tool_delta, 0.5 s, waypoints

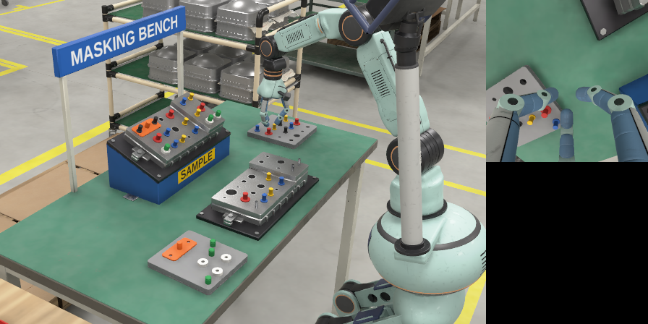R 121 834 1891, 0 100 -2, -100 0 2, 27, tips 0 -22 146, 19 11 147, -19 10 146. Base. Camera 949, 2 46 89, 100 -4 0

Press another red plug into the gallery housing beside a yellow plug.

R404498533500499500501t500500500i500500500m500500500 B500500500
